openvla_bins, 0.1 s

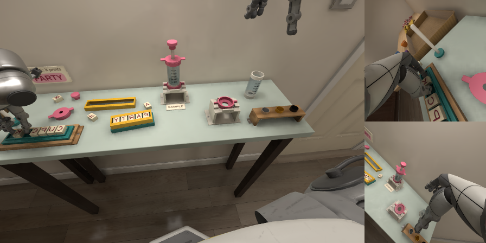R 193 -228 353, 0 67 74, -35 -70 62, 104, tips 9 -10 133, 25 112 135, 7 113 135, -11 113 131. L -533 29 518, 2 78 63, 100 -7 6, 15, tips 15 -29 134, 16 -73 135, 7 -47 74, -11 -44 66. Base. Camera 449, 0 -67 -75

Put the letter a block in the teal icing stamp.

128 128 128 128 128 128 255 128 128 128 128 128 128 128 128 128 128 128 128 129 123 122 128 128 128 55 128 131 128 128 125 128 128 128 129 128 128 128 128 128 128
